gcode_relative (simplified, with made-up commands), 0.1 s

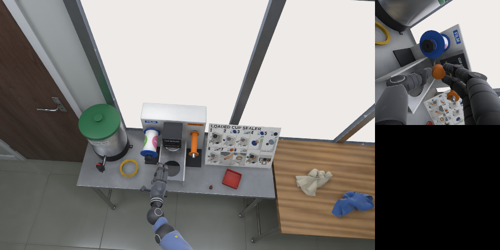R 760 -449 267, 95 5 -32, 31 -41 85, 21, tips 0 -22 176, 15 22 178, -15 20 178. Base. Camera 289 -586 1550, 50 1 -86, 5 -100 3

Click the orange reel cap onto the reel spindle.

G91 G1 X2.8 Y-23.9 Z-0.8 A2.5 B-2.6 C-1.0 S6.3
